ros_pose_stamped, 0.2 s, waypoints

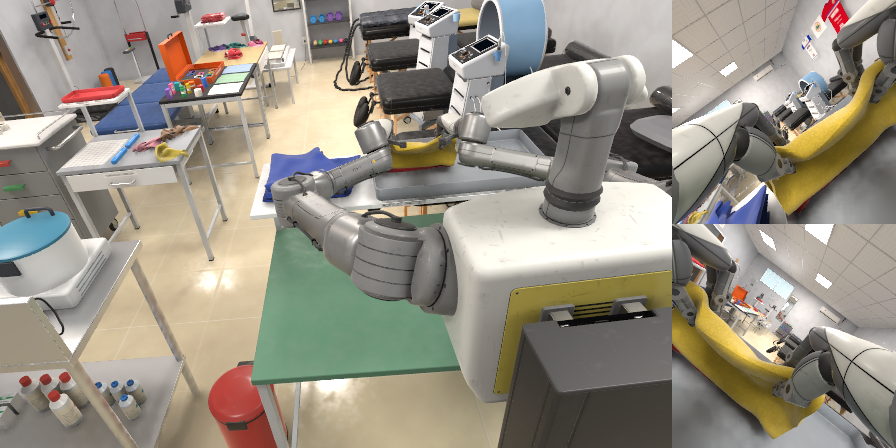R 875 -51 407, 49 7 -87, 86 12 50, 3, tips 16 37 135, 26 55 136, 5 57 136, -11 53 132. L 889 113 408, 48 -16 -86, -82 26 -50, 5, tips 16 -35 136, 26 -55 136, 9 -57 137, -11 -51 131. Base. Camera -408 304 1028, 82 1 -57, -6 -99 -10
right_pose: {position: {x: 0.8754, y: -0.0513, z: 0.4066}, orientation: {x: 0.633, y: 0.729, z: 0.196, w: 0.169}}
right_gripper: {position: 0.0027}
right_thumb: {thumb_x: 0.0162, thumb_y: 0.0367, thumb_z: 0.1349}
right_index: {index_x: 0.0256, index_y: 0.0545, index_z: 0.1359}
right_middle: {middle_x: 0.0054, middle_y: 0.0568, middle_z: 0.1360}
right_ring: {ring_x: -0.0109, ring_y: 0.0531, ring_z: 0.1319}
left_pose: {position: {x: 0.8895, y: 0.1133, z: 0.4082}, orientation: {x: -0.569, y: 0.780, z: -0.212, w: 0.153}}
left_gripper: {position: 0.0048}
left_thumb: {thumb_x: 0.0159, thumb_y: -0.0352, thumb_z: 0.1358}
left_index: {index_x: 0.0258, index_y: -0.0551, index_z: 0.1360}
left_middle: {middle_x: 0.0087, middle_y: -0.0573, middle_z: 0.1375}
left_ring: {ring_x: -0.0108, ring_y: -0.0510, ring_z: 0.1305}
base: {forward: 0.0000, left: 0.0000, turn_left: 0.000}

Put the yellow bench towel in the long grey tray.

right_pose: {position: {x: 0.8817, y: -0.0527, z: 0.3889}, orientation: {x: 0.634, y: 0.731, z: 0.190, w: 0.166}}
right_gripper: {position: 0.0000}
right_thumb: {thumb_x: 0.0213, thumb_y: 0.0773, thumb_z: 0.1157}
right_index: {index_x: 0.0190, index_y: 0.0318, index_z: 0.1253}
right_middle: {middle_x: 0.0058, middle_y: 0.0449, middle_z: 0.1294}
right_ring: {ring_x: -0.0115, ring_y: 0.0465, ring_z: 0.1293}
left_pose: {position: {x: 0.8961, y: 0.1139, z: 0.3897}, orientation: {x: -0.569, y: 0.783, z: -0.204, w: 0.149}}
left_gripper: {position: 0.0000}
left_thumb: {thumb_x: 0.0219, thumb_y: -0.0793, thumb_z: 0.1157}
left_index: {index_x: 0.0194, index_y: -0.0328, index_z: 0.1254}
left_middle: {middle_x: 0.0056, middle_y: -0.0417, middle_z: 0.1291}
left_ring: {ring_x: -0.0113, ring_y: -0.0485, ring_z: 0.1292}
base: {forward: 0.0006, left: 0.0000, turn_left: 0.000}
